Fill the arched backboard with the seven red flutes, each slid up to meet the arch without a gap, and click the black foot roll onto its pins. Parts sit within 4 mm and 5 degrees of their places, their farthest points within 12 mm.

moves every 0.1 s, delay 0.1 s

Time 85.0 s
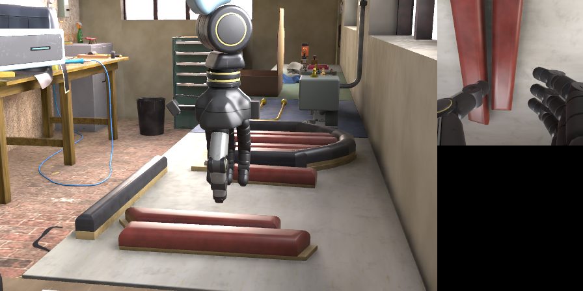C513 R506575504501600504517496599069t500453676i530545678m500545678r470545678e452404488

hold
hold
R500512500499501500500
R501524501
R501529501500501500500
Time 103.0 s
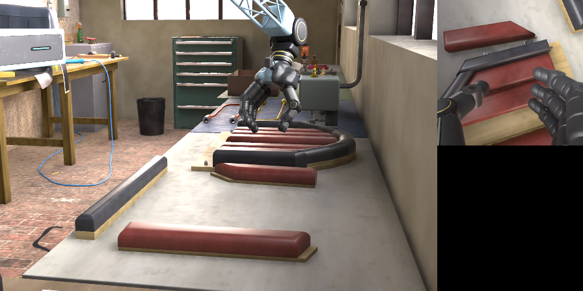C513 R537571631474586457414499551069t500453676i530545678m500545678r470545678e484465582

R508501475507519495500
R508501475507519495500
R507502475506519495500
R507501474505519495500
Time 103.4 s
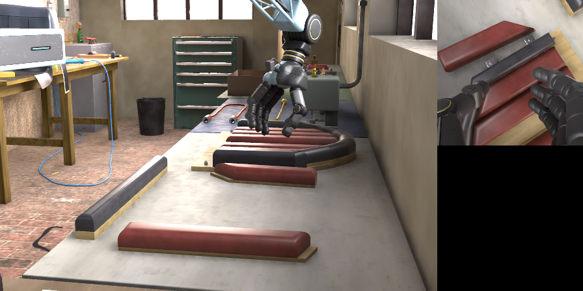C513 R540572621470592473431499572069t500453676i530545678m500545678r470545678e487458565

R507501474505518494500
R507501475505518494500
R507501475505519493500
R506502475504519493500
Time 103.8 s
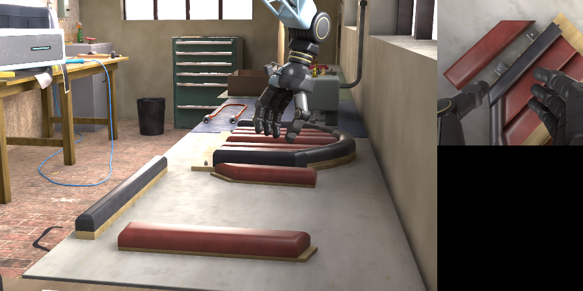C513 R543573611473595487452498588069t500453676i530545678m500545678r470545678e488451550

R506501475503519493500
R506501475503519493500
R507501476502519493500
R506502475502518492500
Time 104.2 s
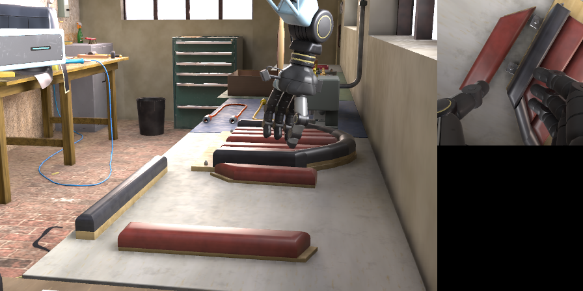C513 R546573601481598498477498597069t500453676i530545678m500545678r470545678e487443538

R506502476501518492500
R506501476501519492500
R506501477500518493500
R505501479500517493500
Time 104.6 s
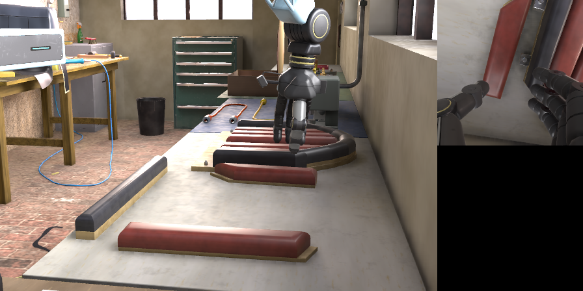C513 R549574591492600503504497600069t500453676i530545678m500545678r470545678e484435530

R504501484499513494500
R503500488499509496500
hold
R501501498500502499500
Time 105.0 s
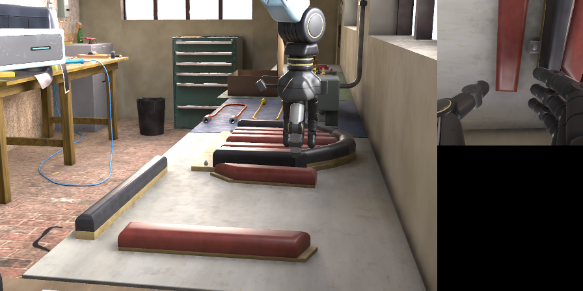C513 R551575584500600503523497597069t500453676i530545678m500545678r470545678e481429529

hold
R499500500500500500500
R499501499
R499509498
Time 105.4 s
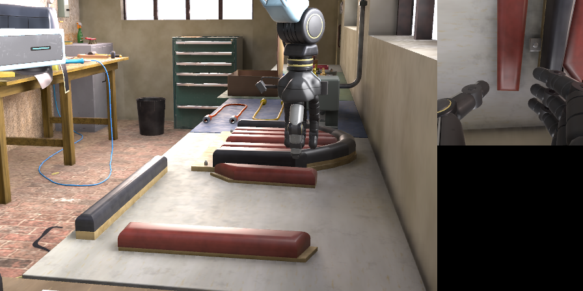C513 R551575584501600503525497597069t500453676i530545678m500545678r470545678e481429529

R499519498
R499527499
R500529500
R500527500
